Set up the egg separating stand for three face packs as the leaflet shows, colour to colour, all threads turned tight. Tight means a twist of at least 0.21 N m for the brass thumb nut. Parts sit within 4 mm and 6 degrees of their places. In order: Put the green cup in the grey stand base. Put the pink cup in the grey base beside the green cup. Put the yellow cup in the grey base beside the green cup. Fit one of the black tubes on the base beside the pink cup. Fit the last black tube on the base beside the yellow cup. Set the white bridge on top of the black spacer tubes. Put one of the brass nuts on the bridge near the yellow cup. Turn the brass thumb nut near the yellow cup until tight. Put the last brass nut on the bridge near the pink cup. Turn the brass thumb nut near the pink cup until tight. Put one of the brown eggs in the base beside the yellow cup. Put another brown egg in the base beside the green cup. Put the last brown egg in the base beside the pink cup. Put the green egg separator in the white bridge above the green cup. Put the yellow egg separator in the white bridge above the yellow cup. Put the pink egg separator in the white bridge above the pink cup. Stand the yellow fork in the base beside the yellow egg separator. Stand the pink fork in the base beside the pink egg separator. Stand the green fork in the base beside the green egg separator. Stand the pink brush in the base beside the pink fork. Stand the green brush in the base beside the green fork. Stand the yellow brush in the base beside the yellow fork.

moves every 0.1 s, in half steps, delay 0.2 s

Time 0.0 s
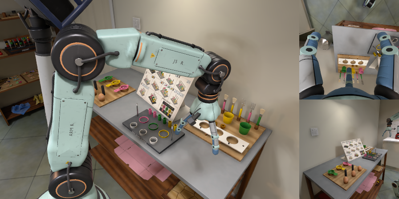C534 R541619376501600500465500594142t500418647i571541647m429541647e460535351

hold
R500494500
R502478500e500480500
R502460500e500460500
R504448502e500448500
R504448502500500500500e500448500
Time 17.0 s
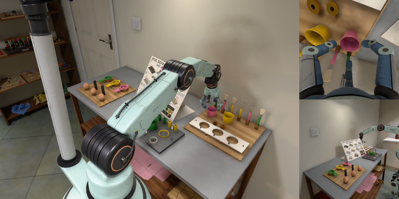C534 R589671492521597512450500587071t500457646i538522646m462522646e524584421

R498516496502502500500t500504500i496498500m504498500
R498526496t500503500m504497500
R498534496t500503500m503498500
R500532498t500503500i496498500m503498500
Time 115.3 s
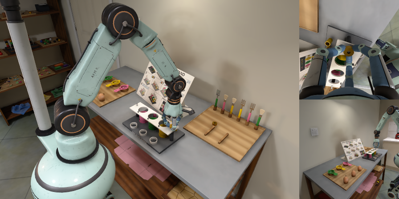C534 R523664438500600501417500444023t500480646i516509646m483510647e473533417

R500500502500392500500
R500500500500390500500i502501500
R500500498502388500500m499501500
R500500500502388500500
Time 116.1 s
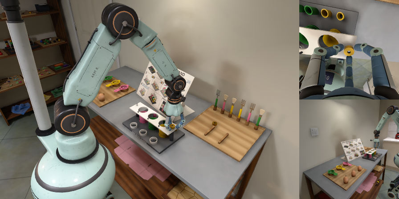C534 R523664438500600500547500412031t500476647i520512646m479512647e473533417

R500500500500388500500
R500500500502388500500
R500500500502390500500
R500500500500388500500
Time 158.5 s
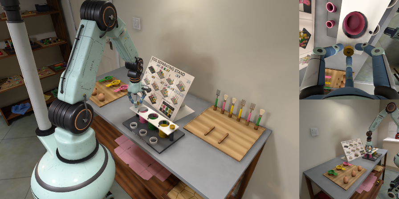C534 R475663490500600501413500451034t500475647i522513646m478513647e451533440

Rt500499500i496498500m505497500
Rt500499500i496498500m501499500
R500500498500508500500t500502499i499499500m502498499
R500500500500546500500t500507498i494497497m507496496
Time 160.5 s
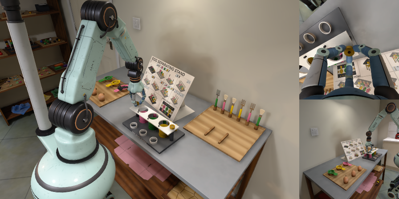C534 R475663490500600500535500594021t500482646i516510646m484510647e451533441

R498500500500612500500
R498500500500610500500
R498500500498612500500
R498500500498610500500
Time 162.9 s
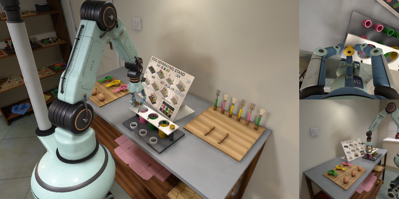C534 R474664490500600500560500420031t500476647i520513646m481512647e451533441

R500500500500390502500
R502500500500388500500m499500500
R500500500500388500500
R500500502500390500500
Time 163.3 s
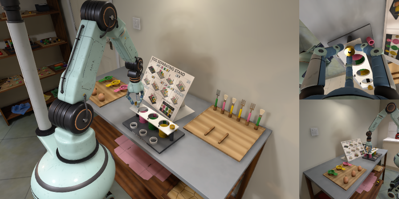C534 R474664490500600500600500490032t500476647i521512646m479513647e451533441

R500500502500390502500
R500500500500388502500
R500500500500390500500
R500500500500388500500
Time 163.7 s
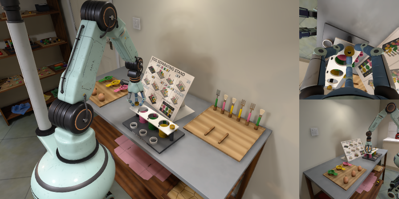C534 R474663490499600500574501567033t500476647i521512646m479513647e451534441

R500500500500390500500
R500500500500390502500
R500500500500388502500
R500500500500388500500
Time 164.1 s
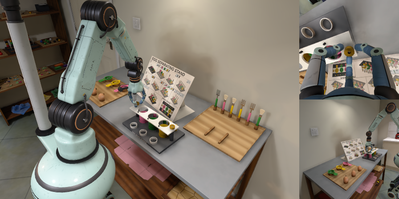C534 R475663490500600500501500600033t500476647i521512646m479513647e451534441

R500500500502388500500
R500500500500390500500
R500500500500390500500
R500500500500390500500
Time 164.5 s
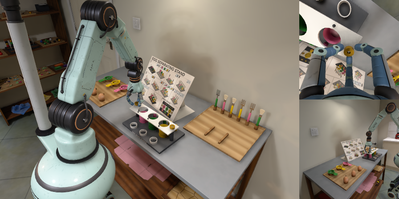C534 R475663490500600500427500568033t500476647i521512646m479513647e451533441

R500500500500388502500
R500500500500390502500
R500500500500390500500t500506500i496497500m505496499
R500500500502388500500
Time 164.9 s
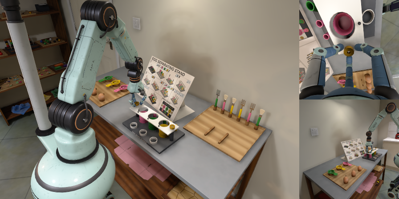C534 R475663490500600500400500492033t500476647i521512646m479513647e451533441

R500500500502398500500t500506500m505497500
R500500498500436500500t500500499i496497500m504498500
R500500498500484500500t500503499i498499499m503499499
R500500500500542500500t500507497i494496497m507496496
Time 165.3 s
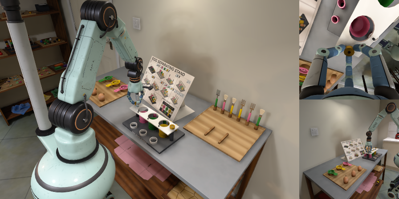C534 R475663490500600501433501426024t500480647i518510647m482510647e451533441

R500500500500588500500t500511496i491494495m510495494
R500500500498608500500m509494495
R500500500498612500500t500510496i490494495m509492495
R500500500500610500500t500511495i489494494m511491494
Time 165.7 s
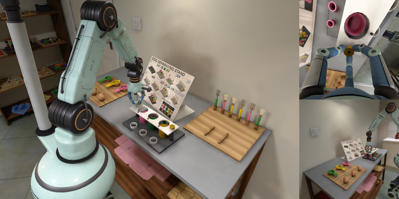C534 R475664490500600500410500457022t500481647i516509646m484510646e451533441

R500498498500610498500t500512495i488493494m512490493
R500498498500610498500
R500500500500612500500
R500498500500612500500
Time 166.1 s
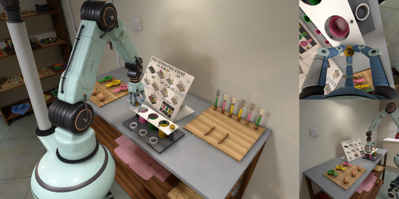C534 R475664490501600500407501536021t500482647i516510646m484510646e451534441

R500498500500610500500
R500500500500612500500
R500500498500612500500
R500498498500610500500
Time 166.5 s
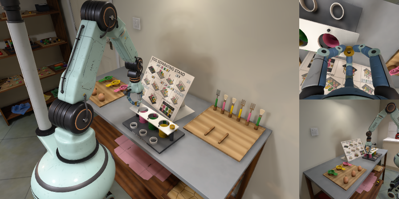C534 R475664490500600500464500593021t500482647i516510646m484510646e451534441

R500498498500610500500i489492494m512489493
R500500498500612500500
R500500498500612500500
R500498498500612500500
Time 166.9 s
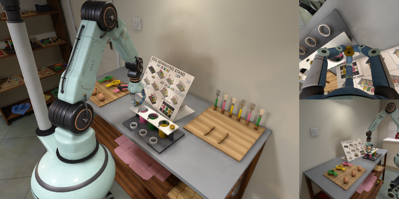C534 R475664490500600500544500590021t500482647i516510646m484510646e451534441

R500498498498612500500
R498500498498610500500
R498500498500610500500m511488493
R498498498500612498500
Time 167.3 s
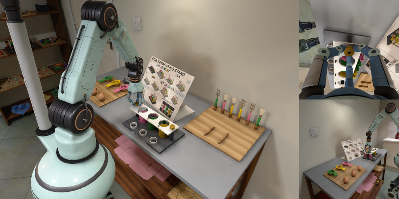C534 R475664490499600500596501528021t500482647i516510646m484510646e452534441

R498498498500610498500
R498500500500612500500
R500500500500612500500
R500498498498610500500
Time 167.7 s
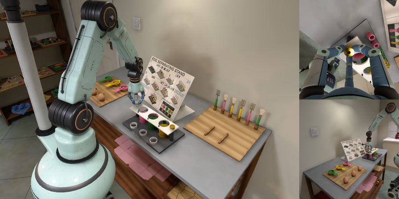C534 R475664490500600500585500448021t500482647i516510646m484510646e451534441

R498498500500610500500
R498500500500612498500
R498498500500604498500
R498498500500564500500
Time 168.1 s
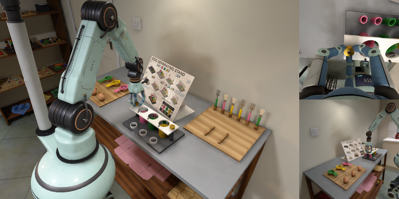C534 R475664490500600501519501402021t500481647i516510646m484509646e452534441

R500500500500524500500
hold
Rt500510495i491494495m508489494
Rt500506498i495496498m505493497
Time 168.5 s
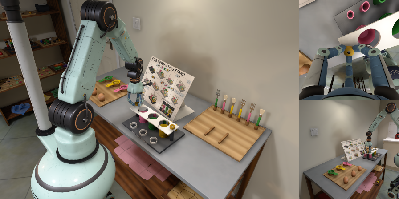C534 R475664490500600501480501402021t500481647i516510646m484509646e451534441

Rt500502499i498499499m502498499
R500498500500494500500t500499500i501501500m499501500
R500498500500456502500t500497500i503502500m498502500
R500500500500412502500t500496500i504502500m496502500
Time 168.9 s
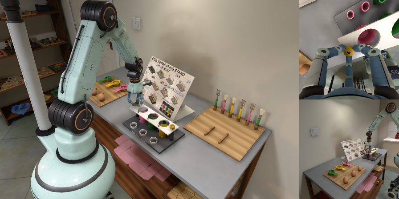C534 R475664490501600501481501402023t500480647i516510646m483510647e451533441

R500500500500392500500m497502500
R500500500500390500500t500497500i501500500m498501500
R500500500500388500500i501500500
R500500500500390500500t500499499
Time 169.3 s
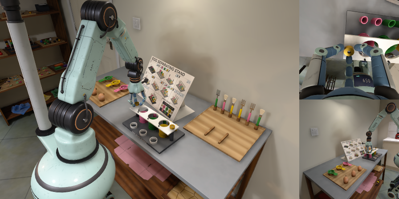C534 R475664490500600500543500410031t500476647i520512646m480512647e451534441

R500500500500388500500t500500499
R500500500500388502500i501500500
R500500500500390502500
R500500500500388500500
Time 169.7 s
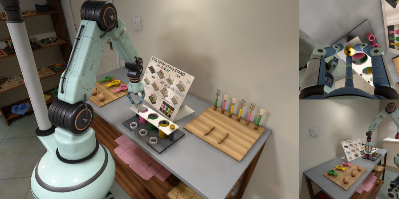C534 R475664490500600500595500470032t500475646i520512646m479512647e451534441

R500500500500388500500
R500500500500388502500
R500500500500390502500
R500500500500390500500
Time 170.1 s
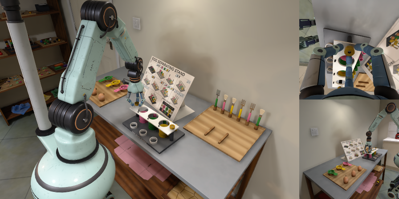C534 R475664490500600500586500551032t500475646i521512646m479512647e451534441

R500500500502388500500
R500500500500388502500
R500500500500390500500
R500500500500390500500
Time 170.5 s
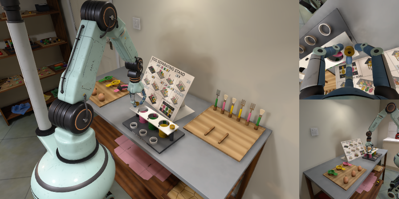C534 R475664490500600500521500598032t500475646i521512646m479512647e451534441

R500500500500390500500
R500500500500388500500
R500500500500390500500
R500500500500390502500
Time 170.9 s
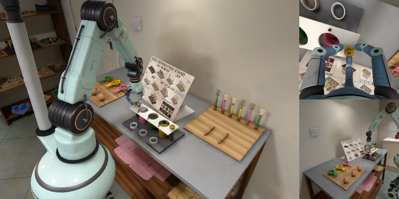C534 R475664490500600500442500582032t500475646i521512646m479512647e451534441

R500500500500388502500
R500500500500390500500
R500500500500388500500
R498500500500390500500t500504500i496498500m504498500
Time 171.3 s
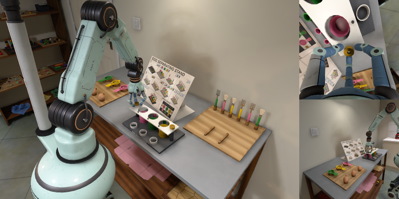C534 R475664490500600500401500513032t500475646i521512646m479512647e451534441

R500500500502388500500
R500500500502396502500t500504500i496498500m504498500
R500500500500436500500t500504500i496498500m504497500
R500500500500484500500t500499500i498499500m504497500
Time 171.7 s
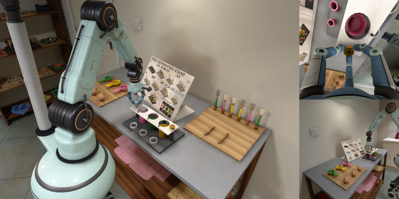C534 R475664490500600500423501436026t500478646i518511646m482510647e451533441

R500500500500542500500t500502499i497498498m503498498
R500500500500588500500t500506497i492495496m508496495
R500502500500606500500t500511496i487493494m512492493
R500500500500612500500t500511496i488493494m512490493
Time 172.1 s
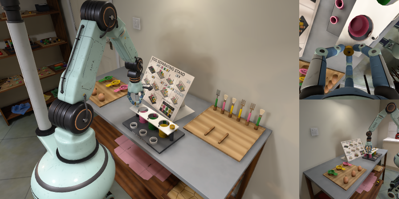C534 R474664490500600500421500439024t500479646i517510646m484510647e451533441

R502500500498612500500t500510496
R502500500498612500500
R500500500500612498500m511489493
R500500498500610498500
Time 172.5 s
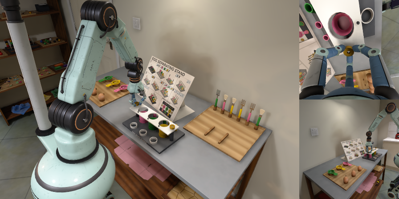C534 R474664490500600500401500517021t500481646i515509646m485511646e451534441

R502500498500610500500
R502500498500612500500
R502500498500612500500
R500500498500610500500
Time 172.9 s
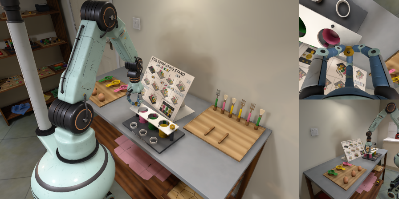C534 R474664490500600500446500584021t500481646i515509646m485511646e451534441

R500500496500612500500
R500500496498612500500m511488493
R500500496498610502500
R500500496500612500500
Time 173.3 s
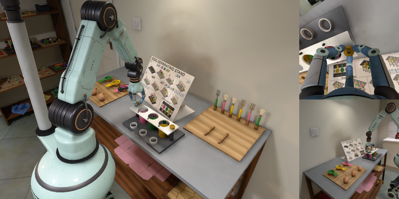C534 R475664490500600500525500597021t500481646i515510646m485511646e451534441

R500500496500612500500
R498500496500612500500m510487493
R498500496500612500500
R498500496498612500500
